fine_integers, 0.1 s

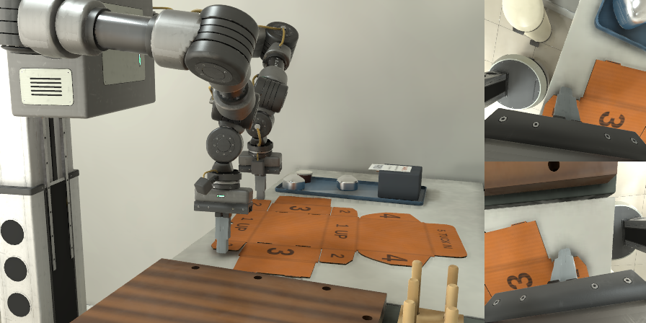R 398 -141 21, 0 -13 -99, -100 0 0, 0. L 395 264 20, -1 13 -99, 100 0 -1, 0. Base. Camera 679 -1144 410, -23 95 -20, 97 23 0
39812,-14107,2050,21599,-21514,1347,0,39504,26444,1982,-21491,-21568,-1268,0,0,0,0

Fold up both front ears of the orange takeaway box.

39734,-13327,3041,21732,-21638,1141,0,39506,25651,2970,-21621,-21693,-1064,14,-6,0,-4
